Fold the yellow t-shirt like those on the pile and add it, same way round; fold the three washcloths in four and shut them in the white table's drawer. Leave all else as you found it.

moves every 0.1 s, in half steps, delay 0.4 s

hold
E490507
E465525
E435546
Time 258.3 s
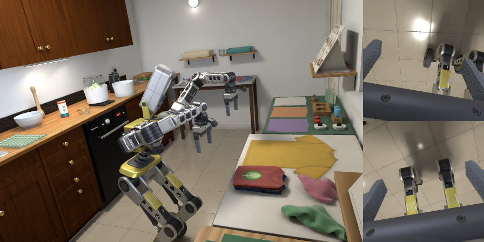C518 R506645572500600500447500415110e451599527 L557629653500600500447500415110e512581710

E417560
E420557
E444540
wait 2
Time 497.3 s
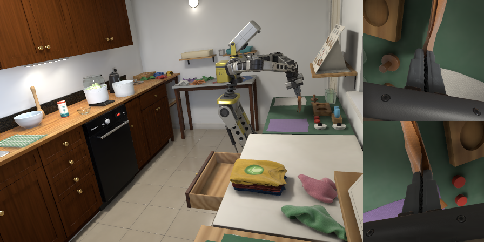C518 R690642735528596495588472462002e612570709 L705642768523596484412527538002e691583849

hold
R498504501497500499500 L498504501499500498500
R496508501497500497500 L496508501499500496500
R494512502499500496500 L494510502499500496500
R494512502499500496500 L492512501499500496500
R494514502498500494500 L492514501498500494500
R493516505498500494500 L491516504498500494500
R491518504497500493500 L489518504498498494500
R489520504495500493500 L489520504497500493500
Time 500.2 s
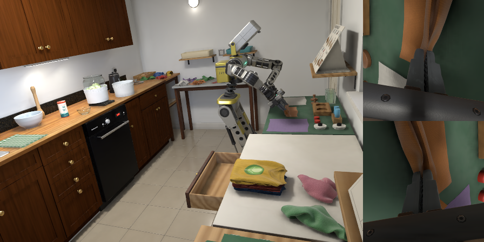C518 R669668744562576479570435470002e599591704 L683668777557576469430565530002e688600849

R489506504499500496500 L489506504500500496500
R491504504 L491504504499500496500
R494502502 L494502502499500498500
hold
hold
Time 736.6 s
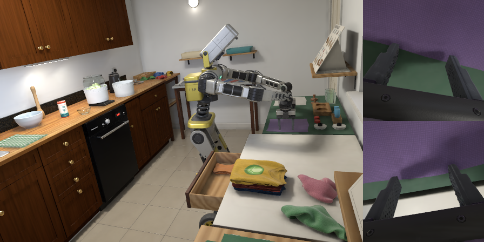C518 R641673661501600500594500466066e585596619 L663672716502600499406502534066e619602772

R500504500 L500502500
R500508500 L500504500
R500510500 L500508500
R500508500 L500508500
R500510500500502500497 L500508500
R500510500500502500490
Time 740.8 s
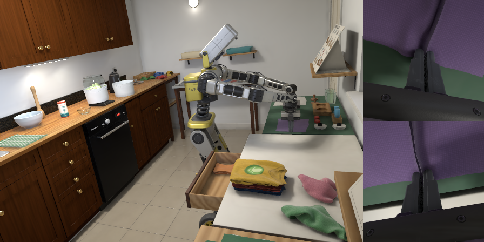C518 R648675659500600500594500466003e588599625 L670675713502600499406502534002e619604763

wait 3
R503500497 L502498501
R503492497 L502490501
R501480498500500500495 L502480501500498502500
R502470500 L500470502
R502464500 L502464501500500502500
R502460500 L502460501
R501452498 L500454500
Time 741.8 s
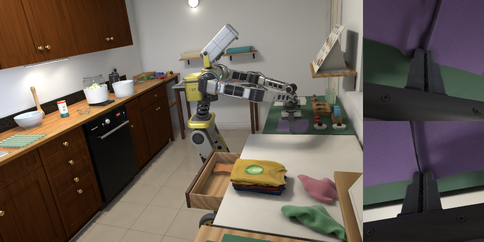C518 R648674658500600500594500466003e588598625 L670673713502600499406502534002e619603764

R501448498 L500448500
R501448498 L500448502
R503450497 L502448501
R505452497 L502452501
R503458497e501472498 L502458500
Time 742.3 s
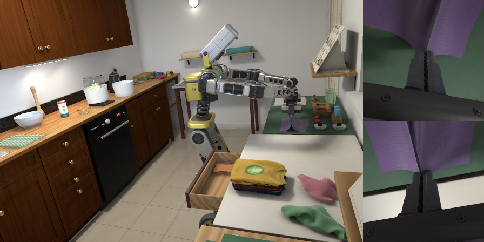C518 R649662658501600500594499466002e588593622 L670662713501600499406501534002e620599766

R503464497 L500464500
R504470499 L502468501
R502474500 L502476501
R502480500 L500482502
R501490498 L500488500
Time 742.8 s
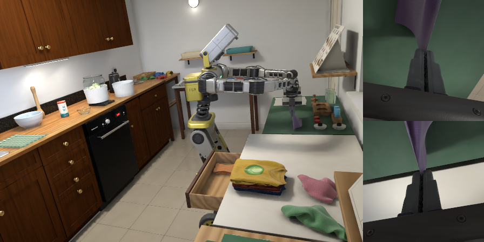C518 R650649658501600500594499466002e588586621 L671649713501600499406501534002e622593767

hold
hold
R500500500
hold
hold
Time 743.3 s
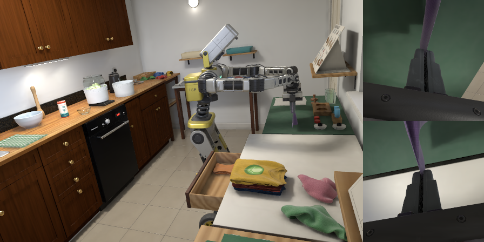C518 R650644658501600500594500466002e588583621 L671644713501600499406501534002e622590767

hold
hold
hold
hold
hold
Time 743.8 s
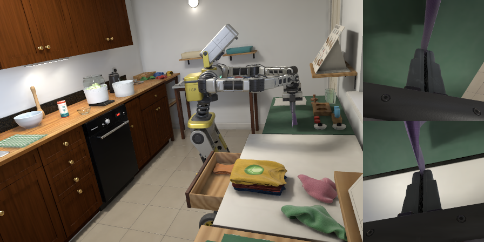C518 R650644658500600500594500466002e588583621 L671644713501600499406501534002e622590767

hold
hold
hold
hold
hold
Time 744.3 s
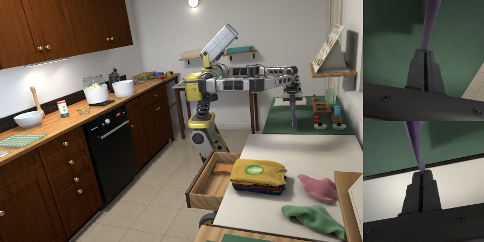C518 R650644658501600500594500466002e588583621 L671644713501600499406501534002e622590767

hold
hold
hold
hold
R496506501 L496506501
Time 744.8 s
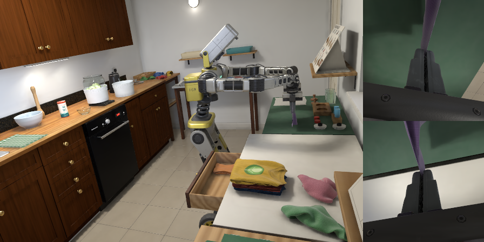C518 R650644658501600500594500466002e588583621 L671644713501600499406501534002e622590767

R492512502 L494512501e499498506
R493514504498500499500 L493514504
R491514504 L491514504500500498500
R489514505500500498500 L488516503
R487516505499500496500 L488516503499500496500
R485518506499500494500 L487518505499500494500
R483520506498500492500 L483520506498500492500
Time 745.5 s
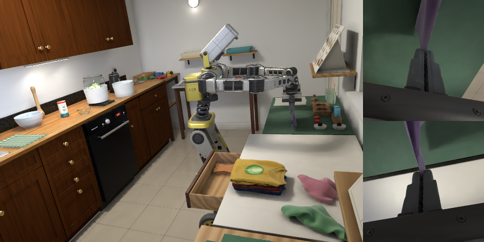C518 R649646658501600500594499466002e588584620 L670646714501600499406501534002e622590768

R481520507496500491500 L479520507498500492500
R479520507495500489500 L477520508496502491500
R477522508497500486500 L478524509495500487500
R475522508494500485500 L478524509494500485500
R475524508494500485500 L475524508496500482500
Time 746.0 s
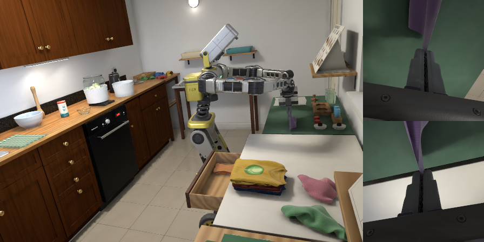C518 R646651660506600498594494466002e586586617 L666651715505600498406506534002e621593774

R475524508494500483500e493500489 L473522508494500483500
R475522508493500481500 L473522508494500483500
R475520508493500481500 L476522510493500481500
R475522508494500483500 L478522509493500481500
R477520508493500481500 L478520509493500481500
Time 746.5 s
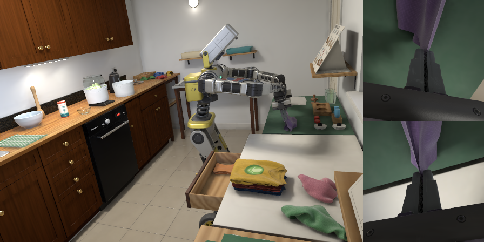C518 R639657662518598493592480466002e583588612 L660657717518598494408519534002e617597785

R479518507493500481500 L479520507493500481500
R481518507492500483500 L479518507493500481500
R482518504492500483500 L483516506494500483500
R483516506494500483500 L485516506494500483500
R484514504494500485500 L485516506496500484500
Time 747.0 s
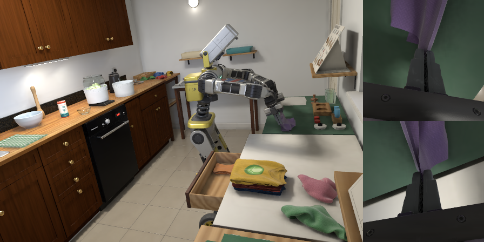C518 R633662664535593487587462468002e581590610 L653662720535593488413537532002e612601795

R489512505494500485500 L487514505497500486500
R491512504495500487500 L491510504495500487500
R490512502495500489500 L491510504495500487500
R492508502497500488500 L493510504497500488500
R493508504498500490500 L495508503498500490500
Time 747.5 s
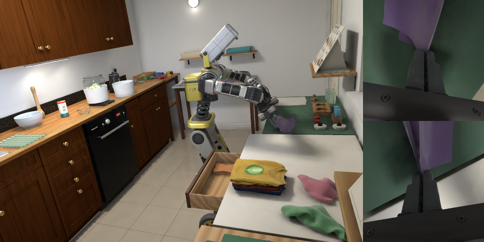C518 R628667666549585482580447471002e581594611 L648667721549585482420552529002e607605800

R494508501496500493500 L494506501496500493500
R496506501496500493500 L494506501496500493500
R496506501498500492500 L496506501498500492500
R496506501498500492500 L496506501498500492500
hold
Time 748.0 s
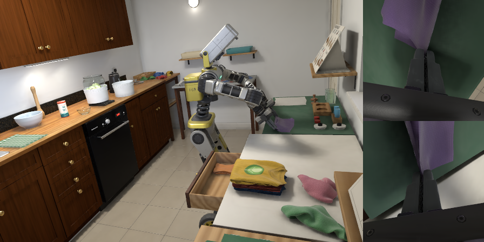C518 R626669667558579479574438473002e581599613 L646670722558579479426561527002e603608803

hold
hold
hold
R500498500 L500498500
R500496500500500502511 L500496500500500502511e506490499
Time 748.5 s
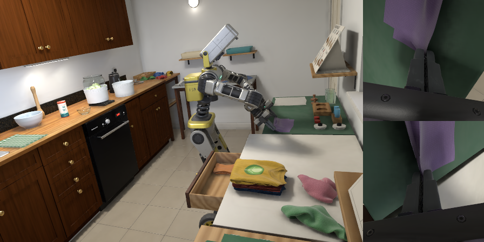C518 R625671667563574477570433475002e581601614 L645671723563574477430567526002e602610804

R500496500501500504500 L500496502501500504500
R500496500501500504500 L500496500
R498498500501500504500 L500498500503500503500
R498498500501500504509 L500498500503500505509
R498498500502500508500 L500498500502500508500
R495500503505500511500 L496498501502500510500
R485502506506500517500 L486500503506500517500
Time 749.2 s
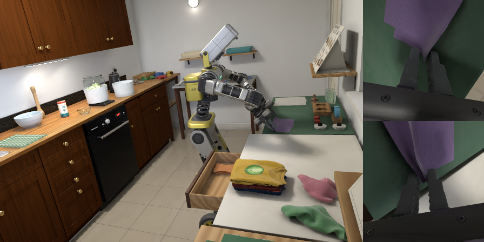C518 R625670667561576477571435474013e581600614 L645670723561576478429565526013e602609804

R475502508508500523500e501486494 L475504508508500523500
R470502511510500526500 L469504509508500527500
R468502512511500528500 L466504512511500528500
R466504512509500531500 L466502512511500528500
R467504510509500531500 L468502512511500528500
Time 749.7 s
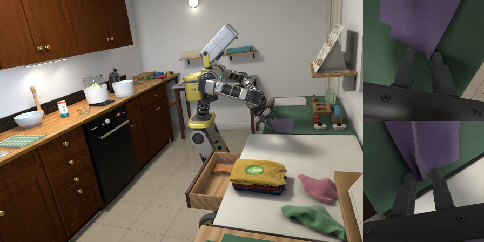C518 R623670668554582480577442472022e581599613 L643670723554582480423557528022e604607803

R477500508509500529500 L477498508509500529500
R488490503510500526500 L488490503509498529500
R500474500510500524500 L498474500510498526500
R508460498508500523500 L505460497509500522500
R514462497507500519500 L513462495507502519500
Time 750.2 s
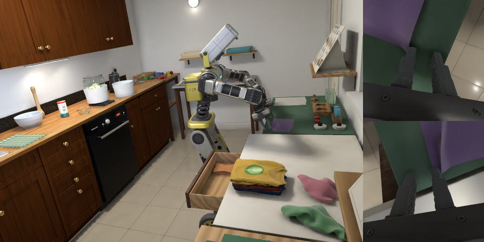C518 R614671671530595488589468468022e580596611 L635671727531594489411533533022e606604802

R519472493505500513500 L520472491504500516500
R530480489502500510500 L529482483503500512500
R540486486502500510500 L536486477504500507500
R548490486504500507500e512488514 L543490475503500505500
R546492487503500505500e512488514 L543492475501500506500
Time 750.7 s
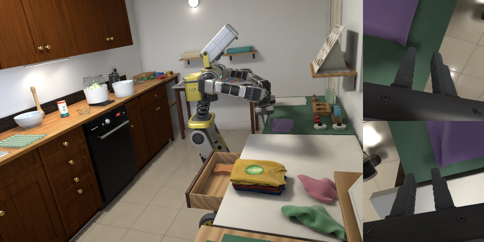C518 R614664671509600497594490466022e580592609 L634664726509600497406509534022e611600797

R529496491501500504500e506498509 L527496483501500504500
hold
R500500500 L502500500
R500500500 L500500500
R500500498
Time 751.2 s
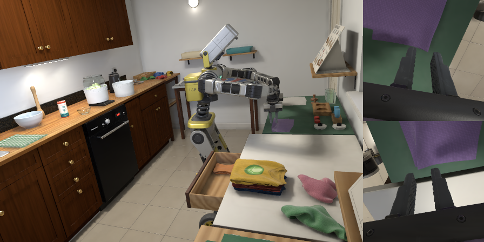C518 R625660668501600500594499466022e582589612 L644660720501600500406501534022e616598787

R491496488 L505504497
R481492474500500500512 L513506493
R476488459 L518510488
R469486450500500500509 L521514487
R463486439 L521520487
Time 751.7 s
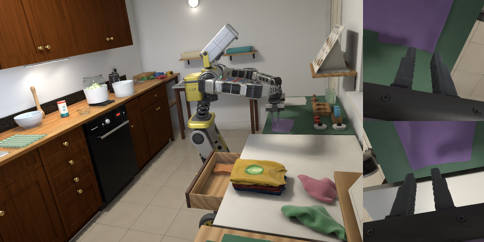C518 R626660667500600500594500466022e582590612 L646660720500600500406500534022e617598785

R456486428 L521524487e504502481
R455488424 L516528490500500498500
R457490424500500500513 L511528493
R463492431 L505530497
R471494441500500500503e449488469 L506526499
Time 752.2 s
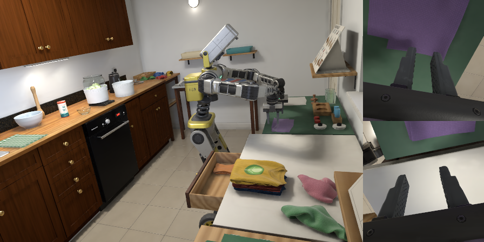C518 R619657656500600500594500466044e574588601 L650663717500600500406500534022e618600780

R479496454e459488477 L504522499
R483498465 L500518500
R489500480 L500510498
R496500493
L500500500
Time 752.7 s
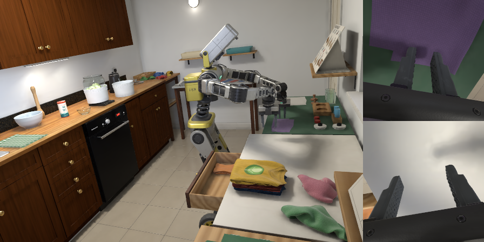C518 R608654637501600500594499466060e556585588 L653671715501600500406501534022e618602776

hold
hold
hold
hold
L500502500
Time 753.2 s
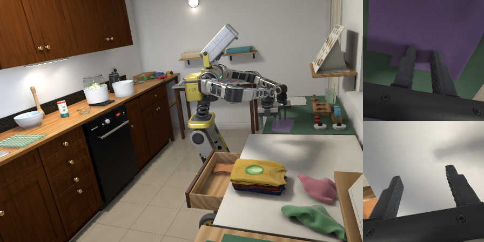C518 R605654632501600500594499466060e551584585 L653673715501600500406501534022e618604776

L500504500
L500506500
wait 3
L498502500
L495504503500496500500
L489504505500494500500
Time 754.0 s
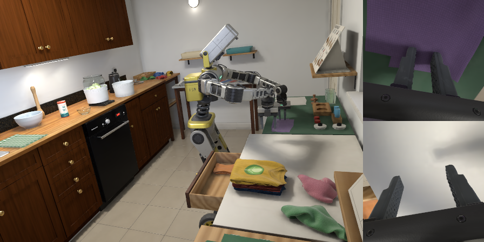C518 R605654632501600500594499466060e551584586 L653674715501600500406501534022e618604776

L487504505500496500500
L487506505500496500500
L487506507500494500500
L487506507500494502500
L487506507500494502500
L485506508500494502500
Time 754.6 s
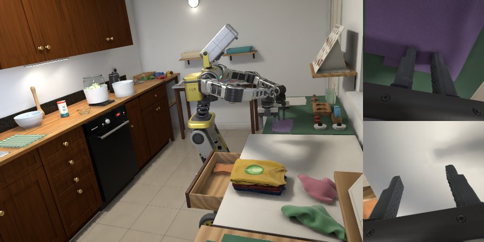C518 R605654632501600500594499466060e552584586 L651674715501600500405501531021e617604777

L485506508500494502500
L485506508
L487508505500496500500
L489508505500496500500
hold
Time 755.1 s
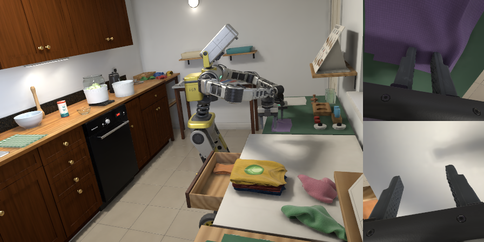C518 R605654632501600500594499466060e552584586 L648674717501600500403501526021e616605780

hold
hold
L497502503500498502500
L497498503
L498494500
L500490500
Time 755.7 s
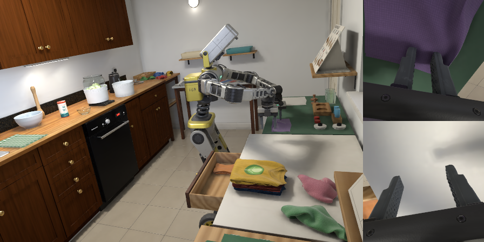C518 R605654632501600500594499466060e551584586 L646674718501600500403501523021e616605782

L502486500
L501486498500498502500
L500486498
L500488498
L501488498
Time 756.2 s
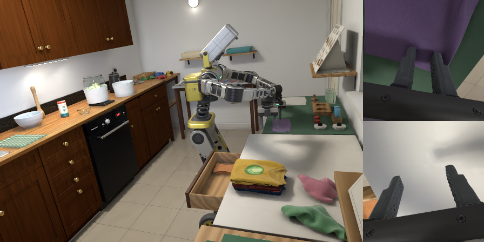C518 R605654632501600500594499466060e551584586 L646673718501600500402501522022e616604782

L501486498500498502500
L501486496500490502500
L500486492500480500500
L498484484500476500500
L494484477500474500511
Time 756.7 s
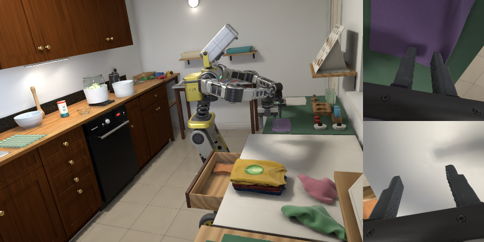C518 R605654632501600500594499466060e551584586 L646669717500600500402500521022e616603782

L494484468500470500500
L493484463500468500500
L492484457500468500500
L491486453500466500509
L490488449500466500500
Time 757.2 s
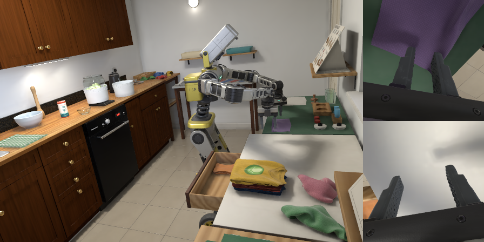C518 R605654632501600500594499466060e551584586 L645665713499600500400499501033e617602780

L489490447500466500505e507496453
L490492449500466500500
L491496453502466500500
L492500457502466500500
L490500459500468498500
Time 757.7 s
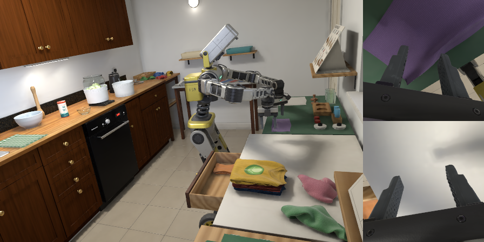C518 R605654632501600500594499466060e552584586 L643661701499600500405499470047e619603770

L491502461500468498500
L491502461500470500500
L491504463502472500500
L492506465502472500500
L490506467500474500500
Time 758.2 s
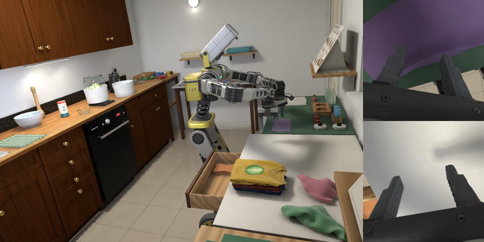C518 R605654632501600500594499466060e552584586 L640660688500600500419500441047e619603758

L491506471500476498500
L493506473501478498500
L493506473500480500500
L494508475500482500500
L495508479500482500500
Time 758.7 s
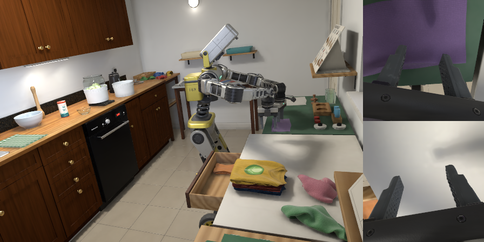C518 R605654632501600500594499466060e552584586 L637662679500600501438501422047e618605748

L495506481500484500500
L495506481500486498500
L494506483500486498500
L494508485502488500500
L496508484500488500500
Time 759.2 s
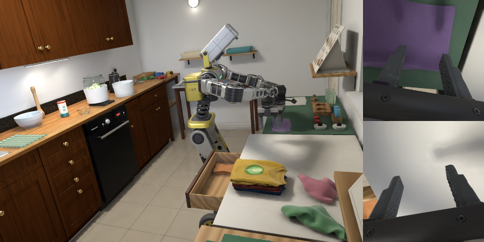C518 R605654632501600500594499466060e552584586 L636664672500600502453502412047e615606741

L497506486500490500500
L498502492500494500500
hold
hold
hold
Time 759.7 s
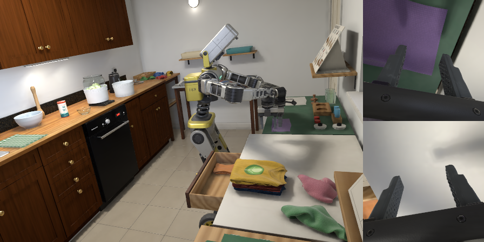C518 R605654632501600500594499466060e552584586 L634665668500600502463502407047e613607736

L502516500
L502530500501500498503
L502536500e494506491
L501532498
L502520500
hold
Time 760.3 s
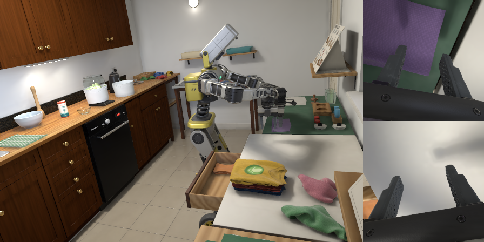C518 R605654632501600500594499466060e552584586 L634667667500600502466502406047e612607734

L500500500
hold
hold
L500500500
hold
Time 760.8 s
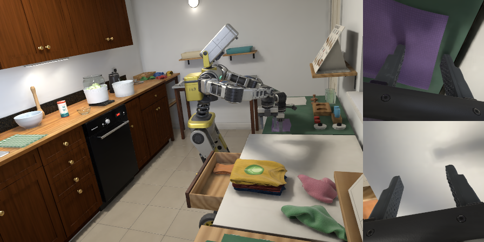C518 R605654632501600500594499466060e552584586 L635673667501600503466503406050e611609733

hold
L500502500
L500504500
L500506500
L500506500
L500508500
L500508500
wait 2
L500508502502500500496
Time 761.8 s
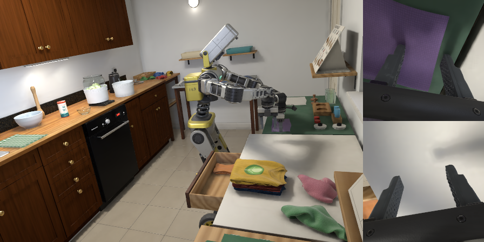C518 R605654632501600500594499466060e552584586 L635675667501600503466503406050e611609733

L501508504
R500500500 L502508508502500500494
L504506507
L504506509502500500496
L505508511504500499500
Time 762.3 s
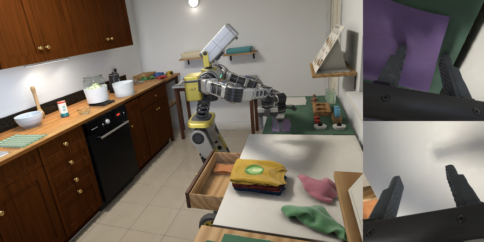C518 R605654632501600500594499466060e552584586 L635675667501600503466503406045e611609733

L504506509504500499495
L505506511
L505508513504500499495
L505508513
L505508513506500499495
